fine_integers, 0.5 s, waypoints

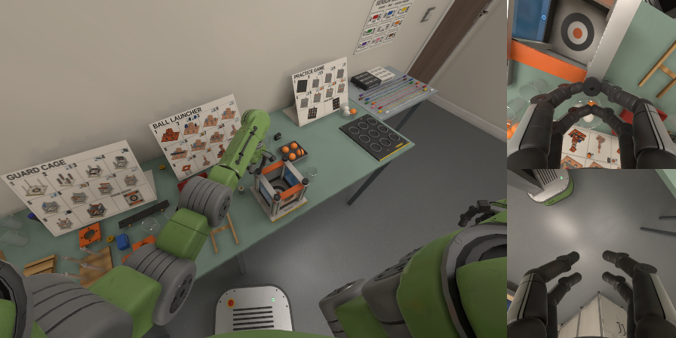R 233 -617 307, 0 0 -100, 93 -37 0, 32, tips 18 -24 146, 18 24 147, -18 24 147, -18 -24 147. L 590 -44 170, 0 0 -100, -75 66 1, 20, tips 19 18 147, 18 -18 146, -18 -6 142, -18 5 142. Base. Camera 106 -8 843, 58 -4 -81, -6 -100 0
23290,-61692,30722,26014,17592,-76,3249,1825,-2448,14632,1842,2402,14698,-1842,2410,14652,-1842,-2384,14655,58973,-4350,17046,12859,-28634,-94,2017,1884,1832,14650,1842,-1785,14598,-1842,-595,14228,-1842,541,14236,0,0,0

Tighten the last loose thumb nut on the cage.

23263,-61686,30720,26021,17595,-74,3270,1778,-2422,14617,1842,2391,14703,-1842,2399,14650,-1842,-2412,14663,59503,-6158,17036,-3933,-31167,-66,531,1784,432,14150,1842,124,13897,-1842,6,13931,-1842,-30,13941,-2,1,1
